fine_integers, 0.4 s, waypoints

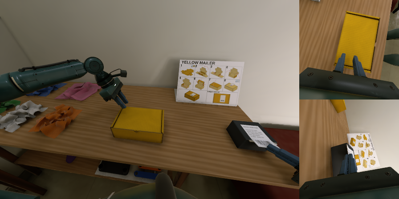R 362 -430 81, 81 57 -14, 16 1 99, 0. L 484 178 147, 7 -42 -91, -100 2 -8, 24. Base. Camera 116 10 458, 80 9 -59, 11 -99 0
36192,-43036,8127,10127,17571,15999,30,48450,17828,14696,19750,-20501,5219,2404,0,0,0

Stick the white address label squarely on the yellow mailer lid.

35684,-42995,8527,10192,17635,15947,1,48477,17808,14667,19752,-20499,5210,2404,-4,0,0
